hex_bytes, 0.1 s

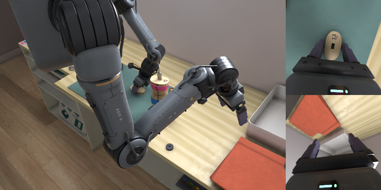R 268 661 648, 32 94 13, -37 0 93, 94. L -96 921 1123, -36 89 27, 60 0 80, 61. Base. Camera 948, -5 65 75, 100 7 0

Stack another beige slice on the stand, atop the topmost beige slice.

800800800800800800000800800800800800800C63800800800
